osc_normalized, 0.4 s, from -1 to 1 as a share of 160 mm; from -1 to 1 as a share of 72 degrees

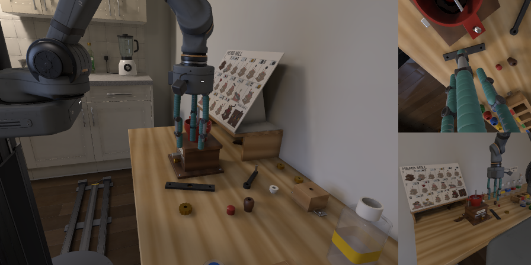R 468 -196 141, -1 1 -100, 99 10 -1, 49. Base. Camera 303 -735 381, 31 88 -36, 95 -31 4

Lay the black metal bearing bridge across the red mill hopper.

[-0.035, -0.133, -0.486, -0.002, -0.002, 0.020, 0.23, 0.000, 0.002, 0.000]
